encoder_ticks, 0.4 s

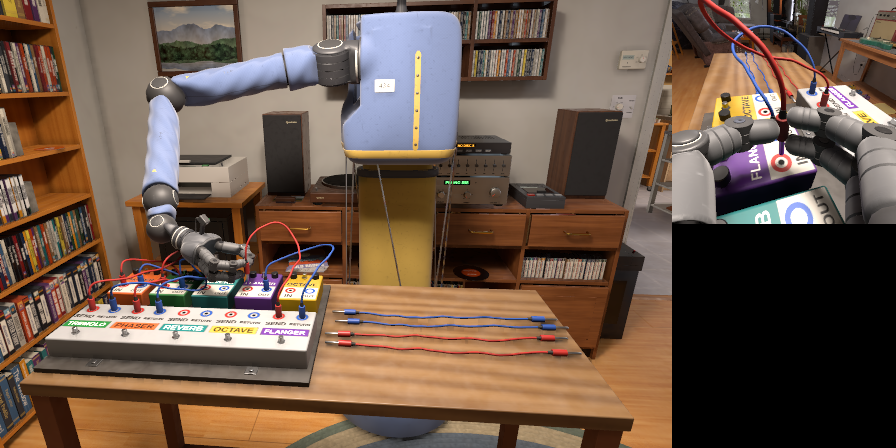R joints 65 73 -105 95 1 48 145, 679 -380 116, 25 93 -26, 97 -26 0, 5, tips 0 -16 160, 15 12 160, -15 12 162. Torso joints 820. Base. Camera 1542 -36 537, -94 -13 -33, -13 99 -1
2785,2882,851,3123,2065,2590,3695,5,0,-16,160,15,12,160,-15,12,162,820,0,0,2048

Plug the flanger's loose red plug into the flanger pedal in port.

2786,2875,848,3113,2049,2586,3691,0,0,-2,151,15,3,155,-15,0,154,820,0,0,2048
